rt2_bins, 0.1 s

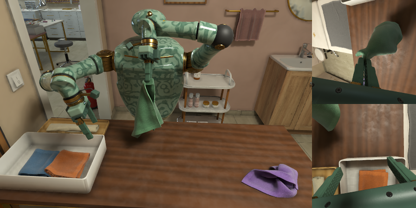R 534 -189 201, -1 31 -95, 98 17 5, 100. L 388 23 350, 50 1 -87, -83 29 -48, 4. Base. Camera 1153 99 686, -86 -5 -51, -6 100 0

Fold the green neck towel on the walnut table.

0 128 128 128 128 128 128 24 121 118 126 131 127 124 252 128 128 128
